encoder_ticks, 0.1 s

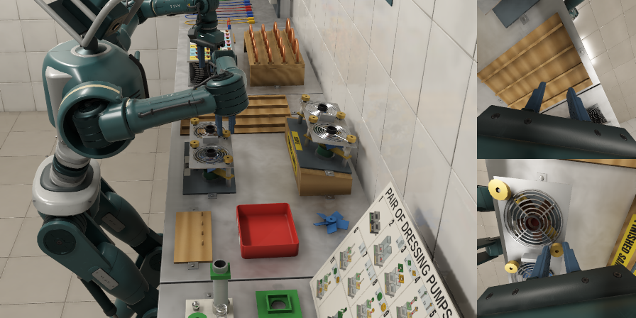R joints 104 9 -98 101 -78 82 -15, 373 38 105, 1 0 -100, 97 25 1, 25. L joints 119 79 -101 120 -76 103 -97, 347 351 177, -1 0 -100, -66 75 1, 42. Torso joints 355. Base. Camera 223 -1543 942, 10 86 -51, 99 -12 0
3232,2153,930,3197,1160,2980,1880,25,3408,2950,899,3415,1184,3222,949,42,355,0,0,2048

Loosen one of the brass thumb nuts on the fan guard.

3223,2154,941,3192,1157,3000,1542,0,3409,2948,899,3413,1185,3224,950,42,353,0,0,2048
